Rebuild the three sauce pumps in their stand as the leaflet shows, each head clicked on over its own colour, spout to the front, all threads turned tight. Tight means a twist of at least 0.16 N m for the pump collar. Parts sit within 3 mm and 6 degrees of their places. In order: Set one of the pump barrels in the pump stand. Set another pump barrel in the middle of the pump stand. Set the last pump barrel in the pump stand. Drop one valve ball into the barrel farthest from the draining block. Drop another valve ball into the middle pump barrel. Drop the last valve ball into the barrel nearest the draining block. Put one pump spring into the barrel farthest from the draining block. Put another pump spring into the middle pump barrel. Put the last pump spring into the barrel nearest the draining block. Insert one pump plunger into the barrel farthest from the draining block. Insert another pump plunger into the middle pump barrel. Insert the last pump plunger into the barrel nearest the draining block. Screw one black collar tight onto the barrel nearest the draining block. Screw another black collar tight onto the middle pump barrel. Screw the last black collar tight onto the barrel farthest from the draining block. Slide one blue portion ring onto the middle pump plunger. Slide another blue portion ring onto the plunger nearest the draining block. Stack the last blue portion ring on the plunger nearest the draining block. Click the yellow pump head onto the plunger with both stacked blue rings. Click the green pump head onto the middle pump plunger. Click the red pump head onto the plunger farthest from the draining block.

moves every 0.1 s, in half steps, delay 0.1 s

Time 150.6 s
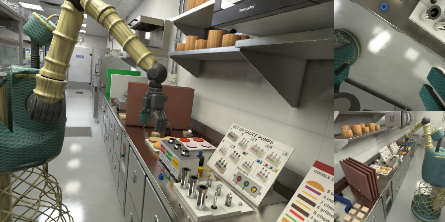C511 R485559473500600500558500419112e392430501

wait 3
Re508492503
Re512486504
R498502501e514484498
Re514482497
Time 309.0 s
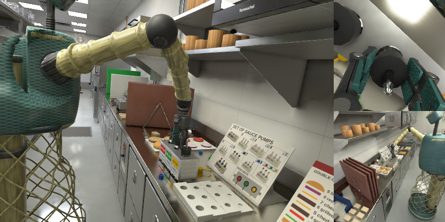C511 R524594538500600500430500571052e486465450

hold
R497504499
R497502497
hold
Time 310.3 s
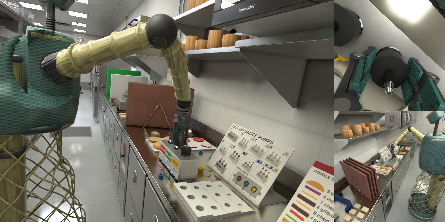C511 R524594538500600500430500571052e486465449

hold
hold
R496504500
hold
hold
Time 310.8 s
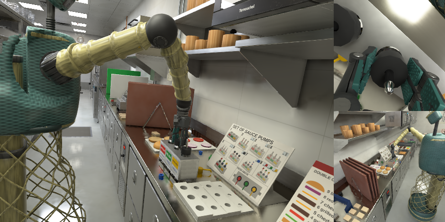C511 R524594538500600500430500571052e486464450

R497504497
hold
R498504496
R500500500
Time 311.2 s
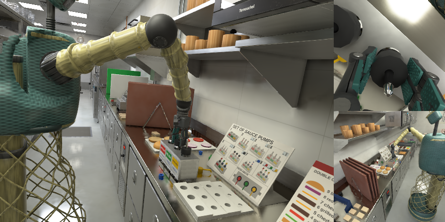C511 R524594538500600500430500571053e486465449

hold
R501498502
R499500503
hold
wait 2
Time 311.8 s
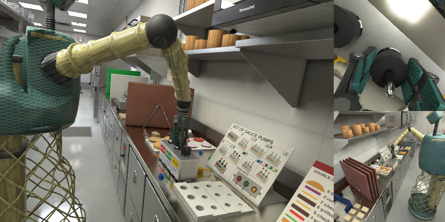C511 R524594538500600500430500571052e486465449

hold
R498502501
R499502503500508500500
R499502503500544500500
R499502503501582502500e501488513
R499502503499600503500
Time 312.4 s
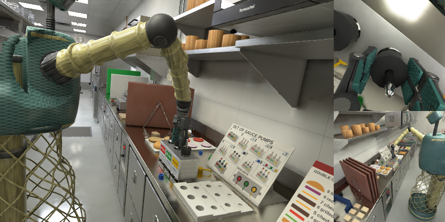C511 R524594538500600500441500580052e486464450

R498502501499602503500e500480522
R498502501501604502500
R498502501501604502500e499478524
R498502501501604502500e500478526
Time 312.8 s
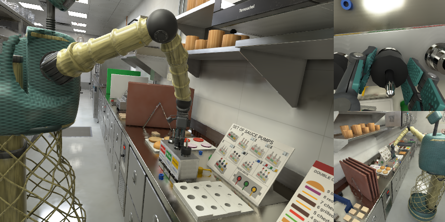C511 R524594538500600500513500599052e486459455

R498502501501604502500
R498504501501606502500e498474533
R498504501499606503500
R498504501499608503500e498470544
